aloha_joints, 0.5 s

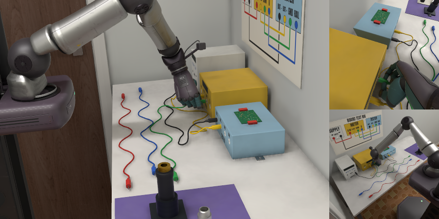R joints 8 64 52 96 93 -64 7, 570 188 31, 42 36 -83, -3 -91 -41, 1, tips 18 35 105, 19 57 107, 6 45 64, -10 43 57, -22 42 52. Torso joints 685. Base. Camera 343 -1234 608, 6 92 -38, 99 -10 -7
[0.143, 1.118, 0.911, 1.670, 1.618, -1.119, 0.115, 0.01, 0.018, 0.035, 0.105, 0.019, 0.057, 0.107, 0.006, 0.045, 0.064, -0.010, 0.043, 0.057, -0.022, 0.042, 0.052, 0.685, 0.000, 0.000, 0.000]

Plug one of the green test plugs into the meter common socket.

[0.125, 1.143, 0.911, 1.581, 1.635, -1.131, 0.049, 0.00, 0.023, 0.063, 0.085, 0.025, 0.031, 0.085, 0.006, 0.045, 0.063, -0.010, 0.043, 0.056, -0.022, 0.042, 0.051, 0.685, 0.000, 0.000, 0.000]
